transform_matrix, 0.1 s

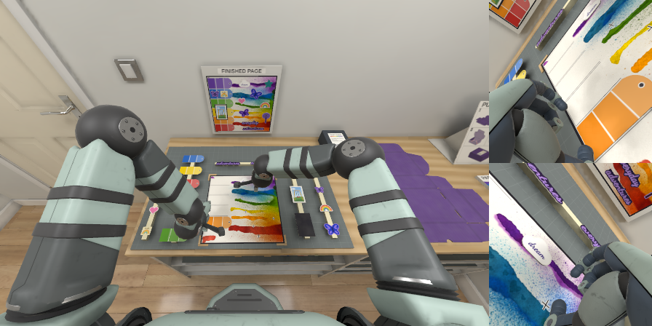R 551 -49 42, -4 0 -100, 100 -5 -4, 20, tips 14 17 91, 14 62 92, 5 37 62, -8 34 55. L 397 136 43, -3 -1 -100, -100 -1 3, 31, tips 13 -9 91, 13 -69 91, 5 -36 62, -8 -34 55. Base. Head 0 50. Camera 132 0 683, 64 0 -77, 0 -100 0
right matrix: 0.051 0.998 -0.043 0.551 0.999 -0.051 0.004 -0.049 0.002 -0.043 -0.999 0.042; gripper: 0.020; thumb: 0.014 0.017 0.091; index: 0.014 0.062 0.092; middle: 0.005 0.037 0.062; ring: -0.008 0.034 0.055
left matrix: 0.006 -1.000 -0.029 0.397 -1.000 -0.006 -0.008 0.136 0.008 0.029 -1.000 0.043; gripper: 0.031; thumb: 0.013 -0.009 0.091; index: 0.013 -0.069 0.091; middle: 0.005 -0.036 0.062; ring: -0.008 -0.034 0.055
base: 0.000 0.000 0.000
head: -0.002 0.868

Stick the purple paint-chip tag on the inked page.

right matrix: 0.045 0.998 -0.037 0.533 0.999 -0.045 0.002 -0.096 0.000 -0.037 -0.999 0.043; thumb: 0.013 0.016 0.091; index: 0.013 0.062 0.091; ring: -0.008 0.033 0.055
left matrix: 0.004 -1.000 -0.022 0.426 -1.000 -0.004 -0.008 0.171 0.008 0.022 -1.000 0.045; gripper: 0.032; ring: -0.008 -0.034 0.054
